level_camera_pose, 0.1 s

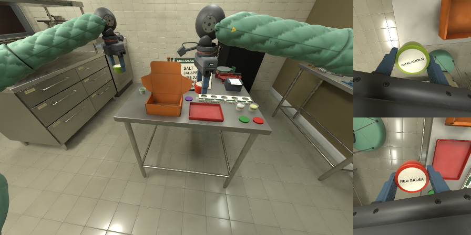R 101 228 476, 0 100 0, -15 0 99, 58. L -315 226 703, 0 100 0, 90 0 -44, 57. Base. Camera 499, 0 63 78, 100 0 0
R525557369500600500485500599058 L421556426500600500590500456057 B500500500

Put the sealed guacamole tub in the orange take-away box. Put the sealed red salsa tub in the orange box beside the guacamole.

R525562369500600500485500599055 L421562426500600500590501456055
